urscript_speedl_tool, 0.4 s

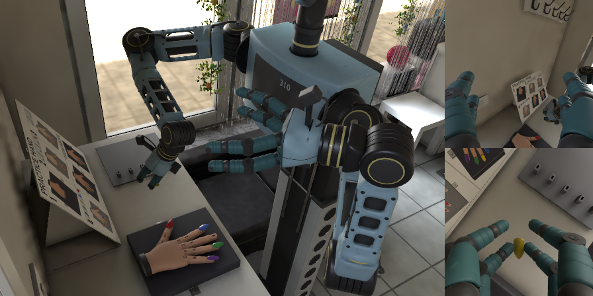R -162 805 827, -39 90 18, 41 0 91, 24, tips 19 -20 131, 19 20 131, -19 14 132, -19 -14 132. L 34 353 479, -93 10 34, 33 -11 94, 112, tips 19 66 131, 19 -66 131, -19 -66 131, -19 66 131. Base. Camera 1804, 4 63 77, 100 -6 0

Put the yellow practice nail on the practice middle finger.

speedl(in_tool([-0.218, -0.098, -0.104, 0.43, 0.01, -0.88]), a=5) # right
rq_move(200) # right
set_thumb([0.000, 0.000, 0.000]) # right
set_index([0.000, 0.000, 0.000]) # right
set_middle([0.000, 0.000, 0.000]) # right
set_ring([0.000, 0.000, 0.000]) # right
speedl(in_tool([0.000, 0.000, -0.001, 0.00, 0.00, 0.00]), a=5) # left
rq_move(0) # left
set_thumb([0.000, 0.000, 0.000]) # left
set_index([0.000, 0.000, 0.000]) # left
set_middle([0.000, 0.000, 0.000]) # left
set_ring([0.000, 0.000, 0.000]) # left
set_base([0.000, 0.000, 0.000])
